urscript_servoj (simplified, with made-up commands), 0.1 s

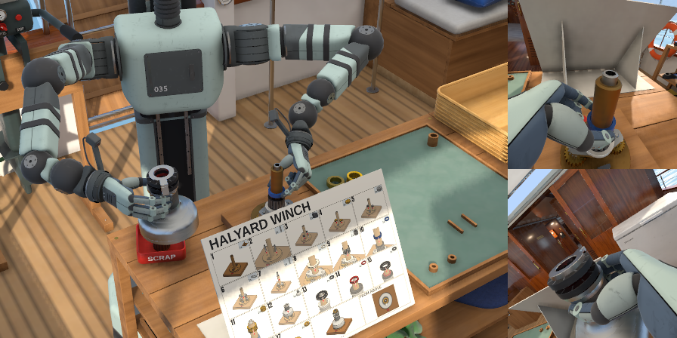R joints 117 18 8 58 -62 -3 53, 676 -80 288, -4 100 -7, 100 4 0, 44, tips 12 11 104, 17 67 105, 4 68 105, -11 69 102. L joints 110 78 59 133 20 30 -12, 495 191 117, 34 -73 -60, -91 -42 0, 22, tips 13 -16 105, 13 -62 106, 6 -38 55, -8 -35 49. Torso joints 696. Base. Camera 1838 -141 1172, -79 16 -59, 20 98 0
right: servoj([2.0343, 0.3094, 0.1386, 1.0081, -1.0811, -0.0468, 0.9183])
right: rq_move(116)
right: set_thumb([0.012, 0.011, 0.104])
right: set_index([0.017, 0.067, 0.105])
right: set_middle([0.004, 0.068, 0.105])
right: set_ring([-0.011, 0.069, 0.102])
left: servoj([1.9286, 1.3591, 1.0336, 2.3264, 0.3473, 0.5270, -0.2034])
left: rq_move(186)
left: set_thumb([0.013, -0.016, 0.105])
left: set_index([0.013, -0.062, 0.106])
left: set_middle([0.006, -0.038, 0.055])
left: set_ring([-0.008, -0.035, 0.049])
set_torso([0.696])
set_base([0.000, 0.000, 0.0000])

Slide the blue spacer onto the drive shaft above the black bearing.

right: servoj([2.0385, 0.3095, 0.1367, 1.0121, -1.0821, -0.0455, 0.9178])
right: rq_move(163)
right: set_thumb([0.016, 0.049, 0.092])
right: set_index([0.017, 0.045, 0.100])
right: set_middle([0.005, 0.055, 0.102])
right: set_ring([-0.010, 0.063, 0.102])
left: servoj([1.8957, 1.3601, 1.0125, 2.3205, 0.2858, 0.5372, -0.2512])
left: rq_move(234)
left: set_thumb([0.013, -0.023, 0.104])
left: set_index([0.013, -0.054, 0.105])
left: set_middle([0.006, -0.038, 0.054])
set_base([0.000, 0.000, 0.0001])
